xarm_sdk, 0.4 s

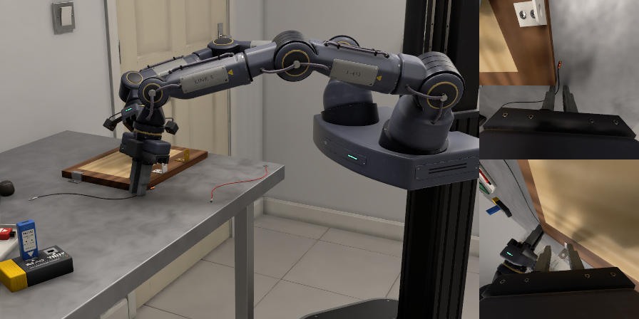R 666 -107 906, 8 81 -59, -55 -45 -70, 31. L 721 20 867, 25 7 -97, -51 86 -7, 14. Camera 1016 1336 1372, -36 -88 -31, -92 38 -1
right.set_servo_cartesian([666.3, -106.5, 905.6, -130.1, 24.3, -24.6])
right.set_gripper_position(243)
left.set_servo_cartesian([721.0, 20.3, 867.1, -175.9, 14.4, -148.5])
left.set_gripper_position(108)

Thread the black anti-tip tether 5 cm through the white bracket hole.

right.set_servo_cartesian([666.4, -106.4, 905.5, -130.1, 24.3, -24.6])
left.set_servo_cartesian([721.1, 20.1, 864.3, -175.8, 14.4, -148.5])
left.set_gripper_position(0)
